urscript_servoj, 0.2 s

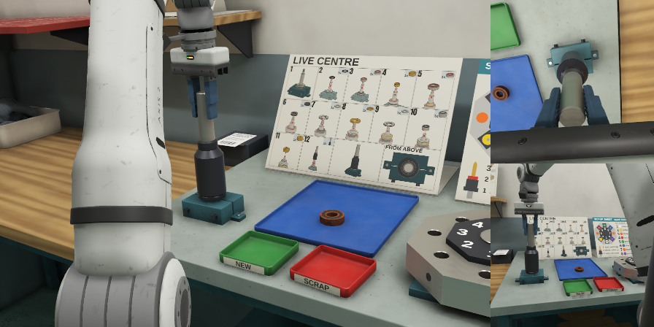R joints -32 21 85 0 74 -146, 522 290 216, 0 0 -100, 3 100 0, 28. Torso joints 425. Base. Camera -218 -379 446, 75 58 -32, 60 -80 -6
servoj([-0.5604, 0.3683, 1.4789, -0.0033, 1.2942, -2.5525])
rq_move(190)
set_torso([0.425])
set_base([0.000, 0.000, 0.0000])

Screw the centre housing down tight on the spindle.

servoj([-0.5584, 0.3683, 1.4793, -0.0028, 1.2955, -2.0612])
rq_move(255)
